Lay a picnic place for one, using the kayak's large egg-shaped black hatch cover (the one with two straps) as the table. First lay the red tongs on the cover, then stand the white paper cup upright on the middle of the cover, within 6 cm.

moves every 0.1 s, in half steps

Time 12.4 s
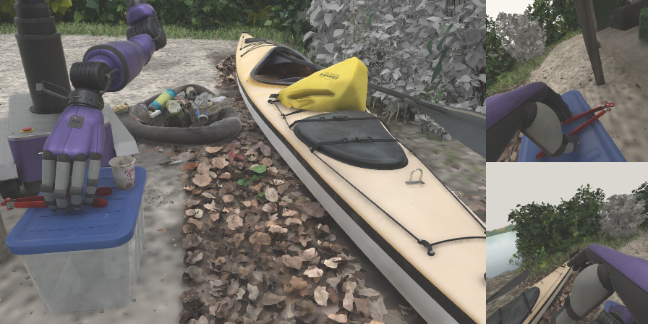C526 R410488533573563526545485412168t526481716i537683718m507683719r478684713l451681680e253523508 L378630461482598493486505599056t527461718i536378719m507378719r478379713l452374691e405545620

Lt499495500i500504500m500504500r500505500l500505500
Li500504500m500504500r500499500l500505500
Lt499495500i500504500m500504500l500505500
Lt500495500i500504500m500504500l500505500
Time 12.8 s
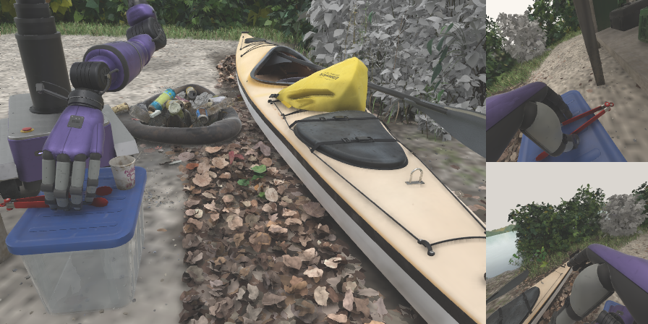C526 R410488533573563526545485412168t526481716i537682718m507683719r478684713l451681680e253523508 L378629461482598493486505599048t527458718i536384719m507383719r478379713l452380691e405546621

Lt500499500i500504500m500504500l500500499
Li500504500m500504500l500499500
Li500504500m500499500
L500502503i500505500
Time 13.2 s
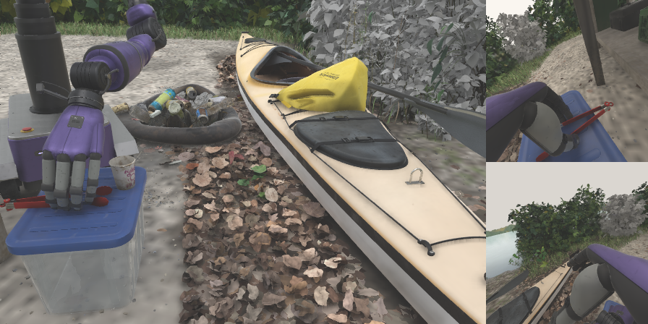C526 R410488533573563526545485412168t526481716i537682718m507683719r478684713l451681680e253523508 L378629461482598492486505599045t527458718i536388720m507385719r478378713l451380691e405545621

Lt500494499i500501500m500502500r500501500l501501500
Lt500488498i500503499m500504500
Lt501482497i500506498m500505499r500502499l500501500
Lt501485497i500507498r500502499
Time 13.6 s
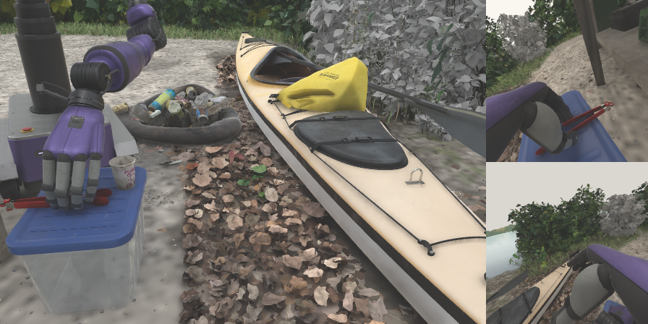C526 R410488533573563526545485412168t526481716i537683718m507683719r478684713l451681680e253523508 L379630461482598492486505599034t527449717i537390719m507387719r478380713l452381691e405546621

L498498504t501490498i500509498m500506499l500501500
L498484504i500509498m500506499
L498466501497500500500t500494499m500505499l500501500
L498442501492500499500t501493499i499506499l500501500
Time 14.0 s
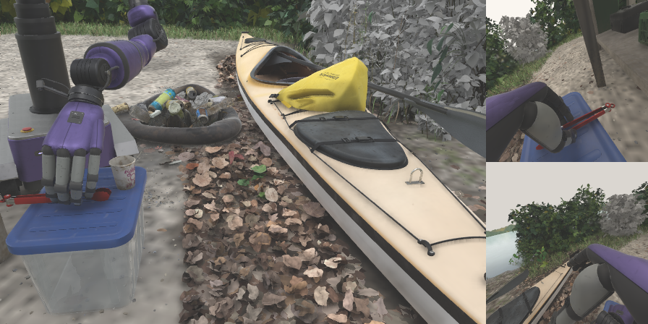C526 R410488533573563526545485412168t526481716i537682718m507683719r478684713l451681680e253523508 L378625461482598490486508599021t527443716i537397718m507394718r478381712l452382691e406546622

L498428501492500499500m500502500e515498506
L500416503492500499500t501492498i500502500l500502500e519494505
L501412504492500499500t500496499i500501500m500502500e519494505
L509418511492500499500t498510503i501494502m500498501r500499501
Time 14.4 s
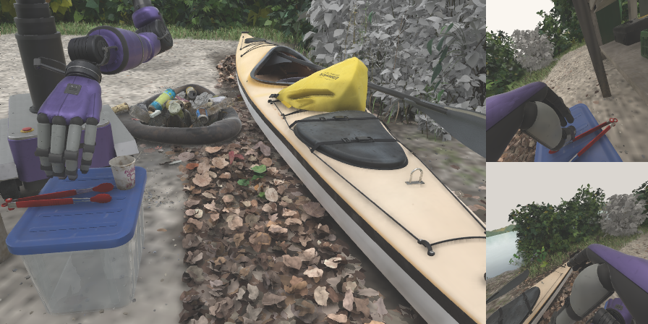C526 R410488534573563527545485412168t526481716i537682718m507683719r478684713l451681680e253523508 L379606462484597480484517597010t528435714i536401717m507396718r478381712l452383691e410548628

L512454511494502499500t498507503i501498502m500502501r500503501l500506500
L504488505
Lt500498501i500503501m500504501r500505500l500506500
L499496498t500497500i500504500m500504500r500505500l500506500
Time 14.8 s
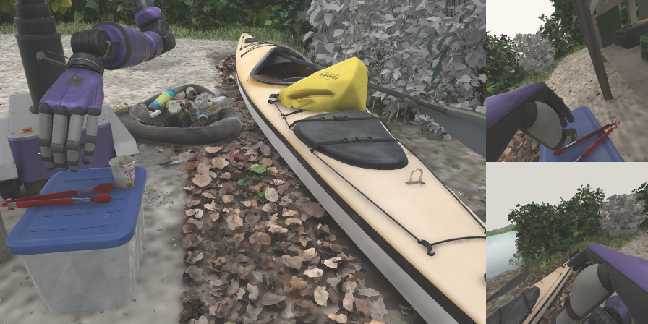C526 R410488533573563526545485412168t526481716i537683718m507683719r478684713l451681680e253523508 L380603462484596479485519597016t526441718i537399720m507398719r478385713l451391691e412549631

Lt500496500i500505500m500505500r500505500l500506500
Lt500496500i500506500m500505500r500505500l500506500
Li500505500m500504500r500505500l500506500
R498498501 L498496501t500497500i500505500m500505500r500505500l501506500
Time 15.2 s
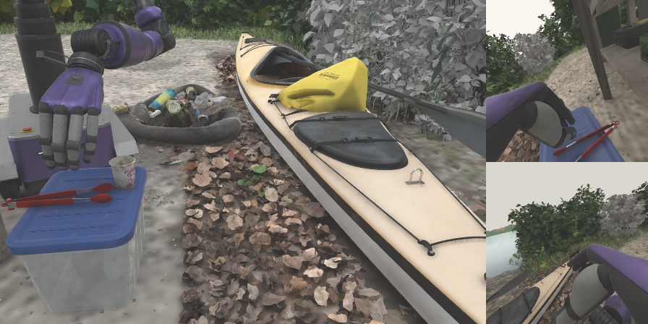C526 R410488533573563526545485412168t526481716i537682718m507683719r478684713l451681680e253523508 L380603462484596479486518597005t526437717i537406720m507405719r478392713l451399692e412548630

Lt500496500m500505500r500505500l501506500
Lt499500500i500494500m500494500r500506500l500496500
Lt500510500i500479502m500484500r500496500l501491499
Lt500519500i499480501m500480500r500486500l500484500
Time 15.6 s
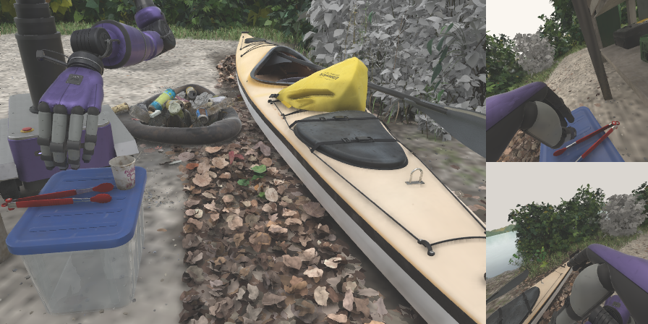C526 R410488533573563526545485412168t526481716i537682718m507683719r478684713l451681680e253523508 L380603462484596479486518597021t526441717i537393721m507395719r478393713l453394691e412548630

Lt500524500i499482499m500477500r500478500l500480500
Lt500519500i500482498m500482500r500481500l501483501
Lm500487500l500484500
Ll499490499
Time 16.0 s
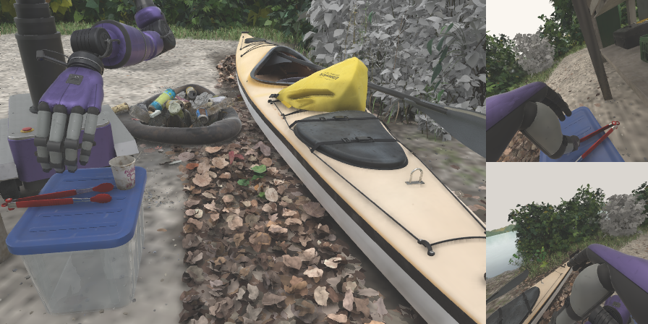C526 R410488533573563526545485412168t526481716i537683718m507683719r478684713l451681680e253523508 L380603462484596479486518597064t526463717i537373719m507373719r478371713l453371692e412548630

Ll499494499
hold
hold
L500500500
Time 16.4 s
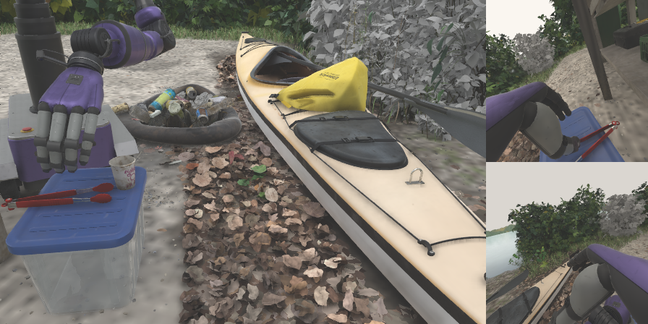C526 R410488533573563526545485412168t526481716i537683718m507683719r478684713l451681680e253523508 L380603462484596479486518597066t526464717i537372719m507372719r478371713l452368691e412548630

L498518501504496502500
L495540504510492502500
L493558503514490501500
L491566502514488501500
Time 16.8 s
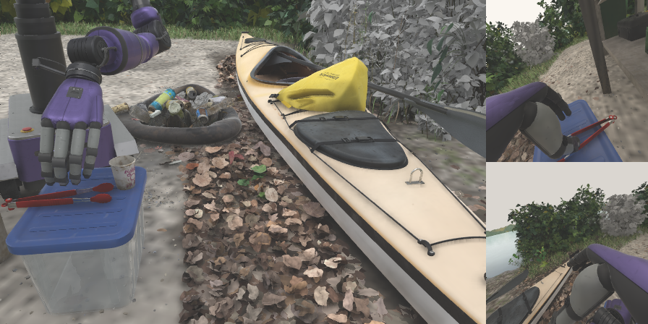C526 R410488533573563526545485412168t526481716i537682718m507683719r478684713l451681680e253523508 L379613463482598487479509597066t526464717i537372719m507372719r478371713l452368691e408548627

L494562502511492501500
L497558503504496499500
L501548502
L497540503499498498500
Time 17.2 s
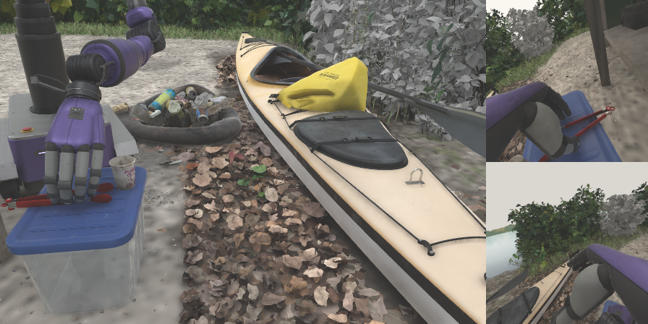C526 R410488533573563526545485412168t526481716i537682718m507683719r478684713l451681680e253523508 L379625463482598492477504597066t526464718i537372719m507372719r478371713l452368691e403548624

L498528501
L500520503
L500510503
hold
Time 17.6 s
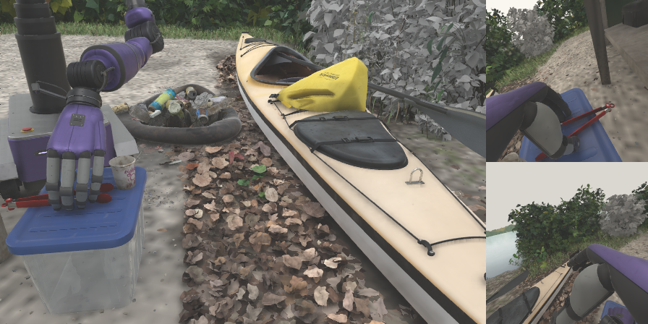C526 R410488533573563526545485412168t526481716i537682718m507683719r478684713l451681680e253523508 L379630463482598491477504597066t526464717i537372719m507372719r478371713l452368691e402549624

hold
hold
Lt500498500i500502500m500502500r500503500l500503500
L500502503t500495500i500504500m500505500r500505500l500506500
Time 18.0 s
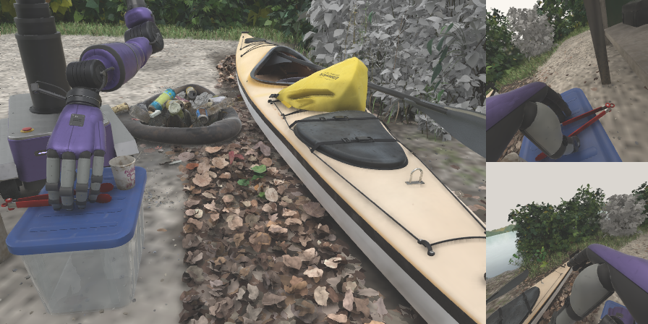C526 R410488533573563526545485412168t526481716i537682718m507683719r478684713l451681680e253523508 L379630463483598492476504597064t526464717i537373719m507373719r478373713l452369691e401549624

Li500504500r500505500
Li500504500m500505500r500505500l500505500
Lt500496500i500504500m500504500r500505500l500505500
Li500504500m500505500r500505500l500505500
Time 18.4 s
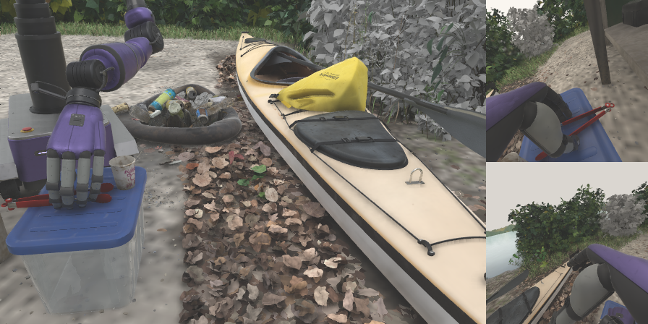C526 R410488533573563526545485412168t526481716i537682718m507683719r478684713l451681680e253523508 L379630464483598492476504597055t527460718i537379719m507379719r478380713l452377691e401549624

Lt500495500i500504500m500504500r500505500l500505500
Lt500495500i500504500m500504500r500505500l500505500
Lt500499500i500504500m500504500r500501500l500505500
Li500504500m500504500r500499500l500505500
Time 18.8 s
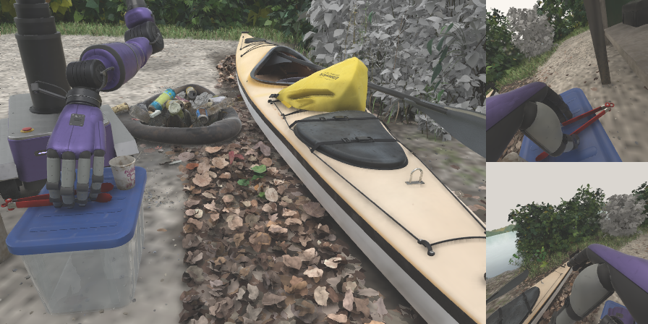C526 R410488533573563526545485412168t526481716i537682718m507683719r478684713l451681680e253523508 L379630464483598492476504597048t527459718i537384719m507385719r478383713l451383691e401549624

Li500504500m500504500l501500500
Li500504500m500504500
Li500504500m500504500
Li500504500m500499500
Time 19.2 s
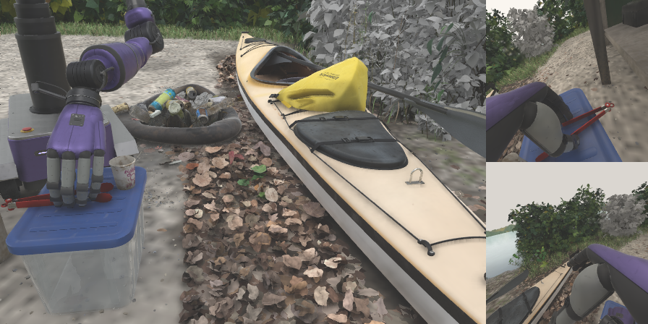C526 R410488533573563526545485412168t526481716i537682718m507683719r478684713l451681680e253523508 L379629463483598491477505597045t527460718i537389719m507388719r478382713l452382691e401549624

Li500504500
Lt499497500i500499500m500501500r500501500
Lt500491499i500502499m500504499
Lt500486497i500505498m500505498r500502499
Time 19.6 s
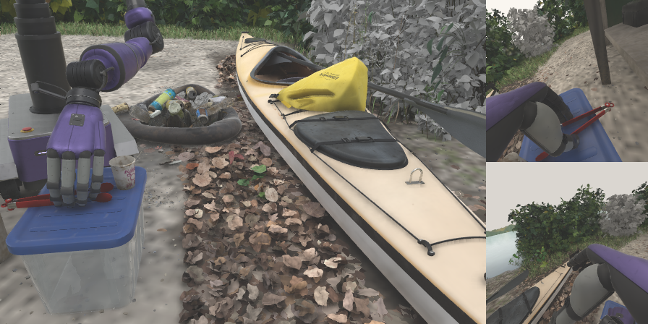C526 R410488533573563526545485412168t526481716i537682718m507683719r478684713l451681680e253523508 L379630463483598491476505597041t527457718i537390719m507388719r478383713l452382691e401549624

Lt501482496i500508498m500505498r500503499
Lt501488497m500504499
Li499507499m500504500
Lt500495500i499507499m500504500r500501500
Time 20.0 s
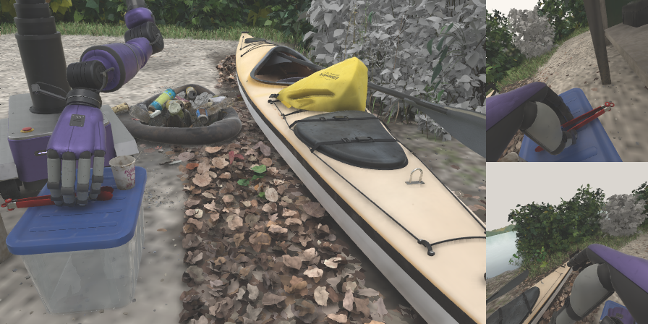C526 R410488533573563526545485412168t526481716i537682718m507683719r478684713l451681680e253523508 L379630463483598491476505597025t527446715i536396718m507393718r478386712l452382691e401549625

L498496501m500504500
L498486501497500500500t500494499i500506498m500504499
L500470500t500495499m500502500e507494497
L500450500494500499500t500497499i500505499e512494498
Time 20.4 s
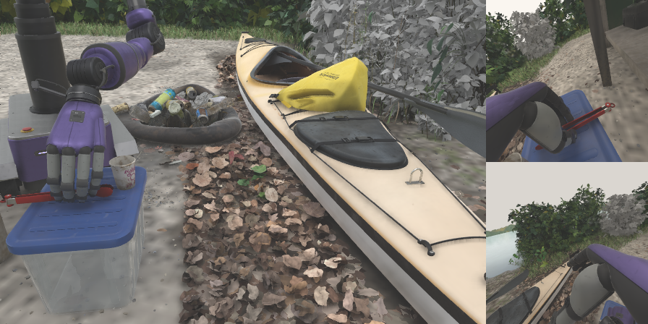C526 R410488533573563526545485412168t526481716i537682718m507683719r478684713l451681680e253523508 L379626463483598488476508597020t526444716i536399717m507396718r478386712l452382691e402550626

L498434501493500498500t501496499e511496501
L495420504493500498500t501494499i500505499m500502500
L499410506490500498500t501492498
L509408511490500498500
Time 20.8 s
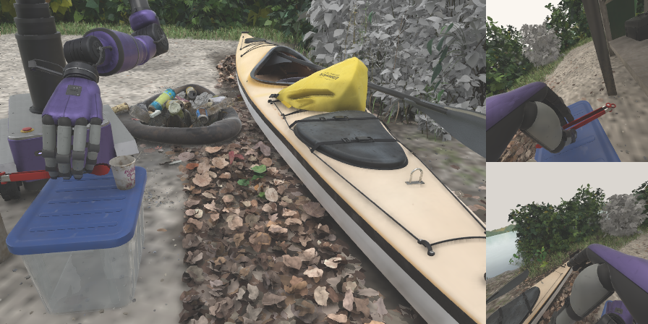C526 R410488533573563526545485412168t526481716i537683718m507683719r478684713l451681680e253523508 L379611464486597481475515596018t526443716i537400718m507397718r478386712l452382691e405552631

L519416518487500497500t501493499i500506498m500503499
L531440526487500497500
L540464530489502499500m500503499e551496534
L528482519494502499500t501494499i499506499m500503499e548488515
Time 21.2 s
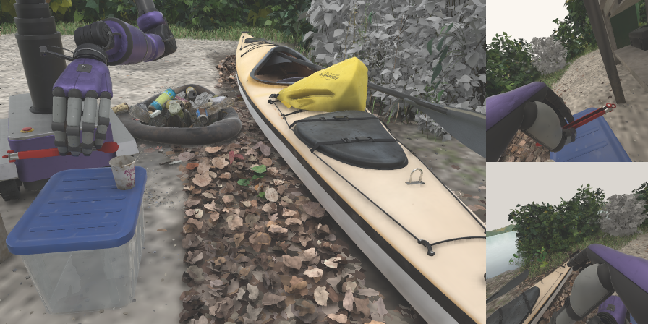C526 R410488533573563526545485412168t526481716i537683718m507683719r478684713l451681680e253523508 L387596469489595470475527593013t526440716i537402717m507400717r478386712l452382691e411554641

Le522488495
Lt501493499
Li500506499m500503500
L504498505
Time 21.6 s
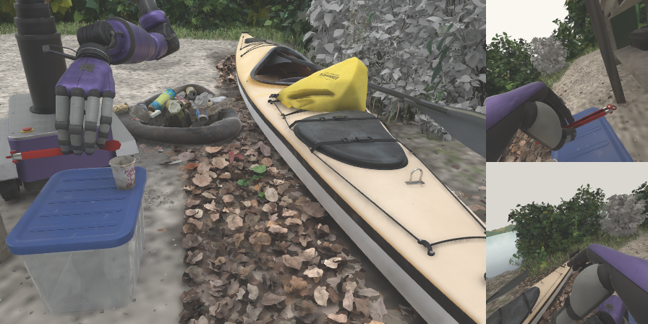C526 R410488533573563526545485412168t526481716i537682718m507683719r478684713l451681680e253523508 L388596469488595470475526593009t526438716i536405718m507402717r478386712l452382691e414553642

L530498522500492500500t502493498i500506498m500503499
L561496541500484500500t502492498i500506498m500503499
L578496552498480501500
L585496554500478500500e511510545
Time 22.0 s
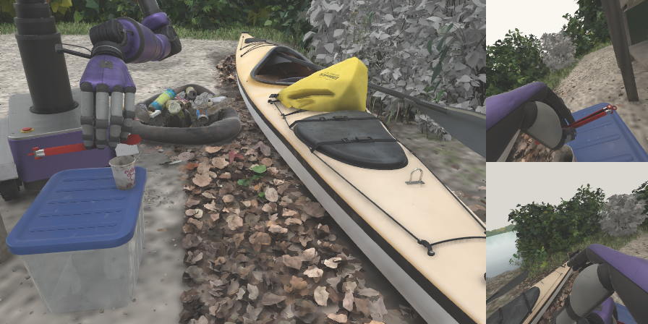C526 R410488533573563526545485412168t526481716i537683718m507683719r478684713l451681680e253523508 L399596476491594469466527590007t527438716i537405718m507404717r478386712l452382691e415555650

L587498556502478499500i499506498m500503499e511506540
L588498558502476499500e509506536
L588498558503476500500
L589498556504478499500
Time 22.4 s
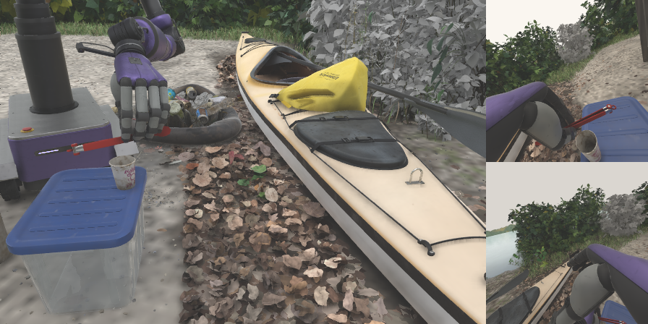C526 R410488533573563526545485412168t526481716i537683718m507683719r478684713l451681680e253523508 L422596490497594467448527581007t527438716i536406718m507404717r478386712l452382691e417557662

L589496556503478497500
L588496558503478497500
L588498558503476497500e506500523
L587498556502476499500e508498522
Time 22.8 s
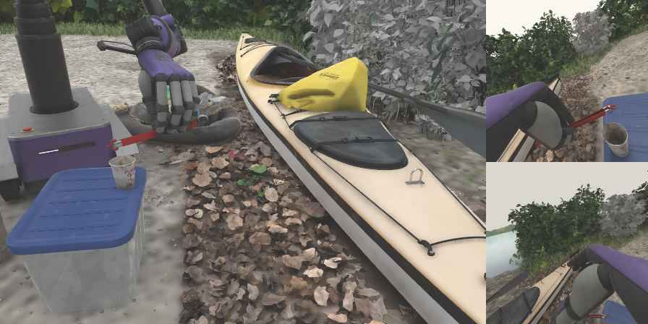C526 R410488533573563526545485412168t526481716i537683718m507683719r478684713l451681680e253523508 L442595502502594467435526571007t527438716i536406718m507404717r478386712l452382691e418558671

L589496556502478499500
L589498556503478497500
L589498556503478497500
L589496556503478497500e509498511
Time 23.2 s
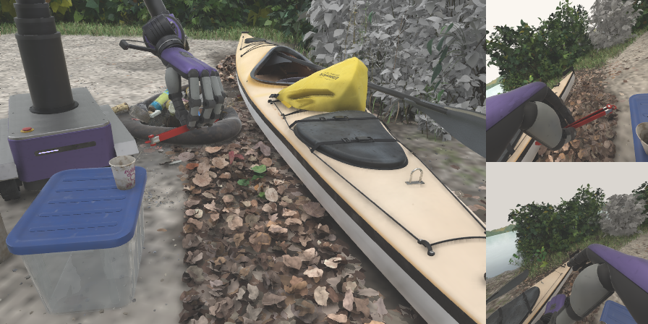C526 R410488533573563526545485412168t526481716i537683718m507683719r478684713l451681680e253523508 L462595514507595468424526560007t527438716i536406718m507404717r478386712l452382691e419558678

L591498558503476500500e512496508
L589498556503476500500e511496507
L589496556502478499500e509494505
L589498556503478497500e510494502
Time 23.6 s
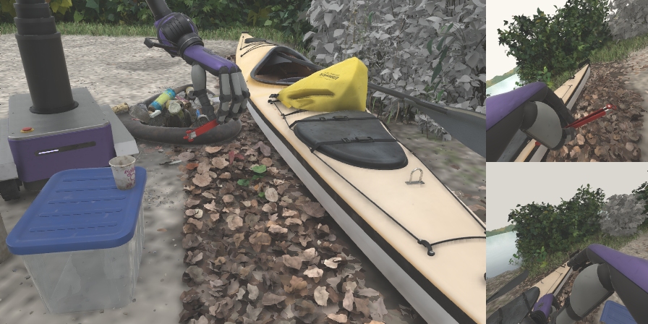C526 R410488533573563526545485412168t526481716i537683718m507683719r478684713l451681680e253523508 L482595526511595470415524547007t527438716i536406718m507404717r478386712l452382691e422557684

L588500558503478497500e511494501
L587500556503480500500e512496498
L589498556503480500500e515494496
L589498556502478499500e516492495
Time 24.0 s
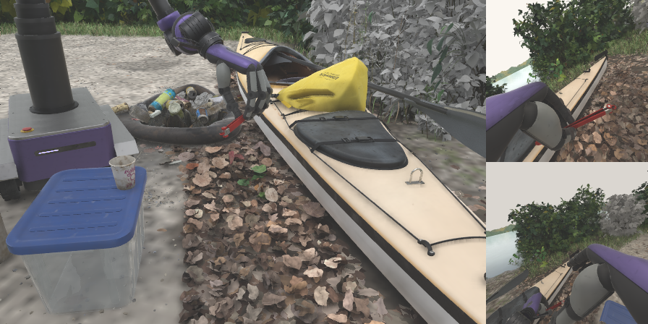C526 R410488533573563526545485412168t526481716i537682718m507683719r478684713l451681680e253523508 L499596537513595473409523536007t527438716i536406718m507404717r478386712l452382691e425556687

L589498556502478499500
L589500556503480500500
L589500556501482502500
L589498556500480500500e522488490
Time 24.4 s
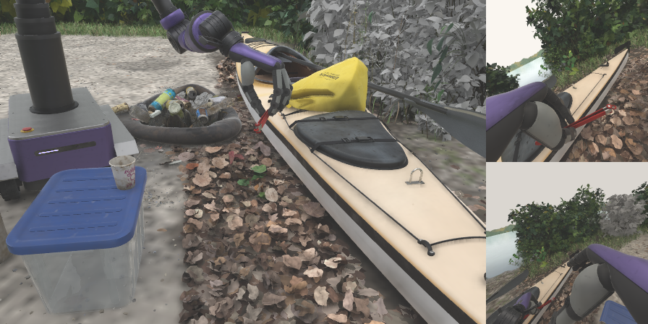C526 R410488533573563526545485412168t526481716i537683718m507683719r478684713l451681680e253523508 L522597550515596475404520520007t527438716i536406718m507404717r478386712l452382691e429554688

L589498556502480499500e526486487
L589502556503482500500e525486483
L588502558501482502500e523486481
R500498503 L591500558501482502500e525484480
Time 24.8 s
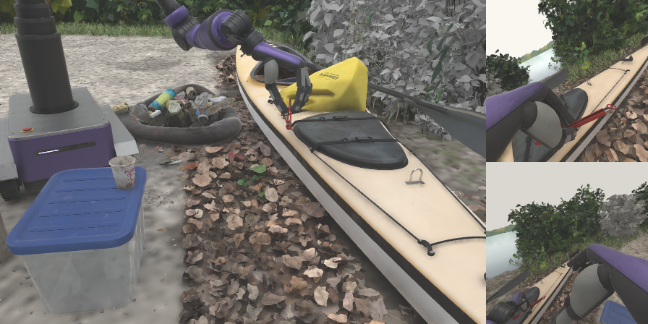C526 R410488533573563526545485412168t526481716i537683718m507683719r478684713l451681680e253523508 L542598562515596478402517508007t527438716i536406718m507404717r478386712l452382691e435550689

L589502556501482502500t501492498m500503499e527484476
L588506558502480499500e526484471
L587514556502480499500e524484470
L585520554500480500500e524482465
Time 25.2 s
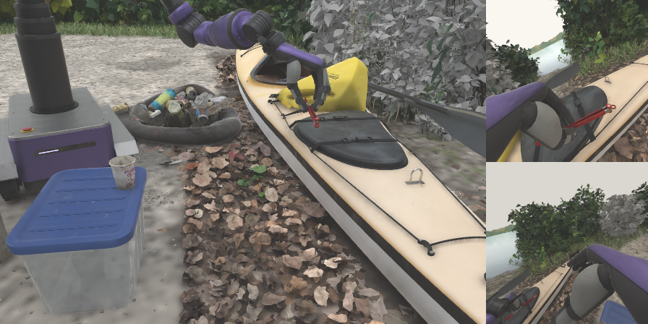C526 R410488533573563526545485412168t526481716i537682718m507683719r478684713l451681680e253523508 L562601574515597481401514495007t527438716i536406718m507405717r478386712l452382691e441546686

L581534553500480500500e521484460
L573546546502482499500e518486455
L555560536502484499500e511490453
L537566527500486497500
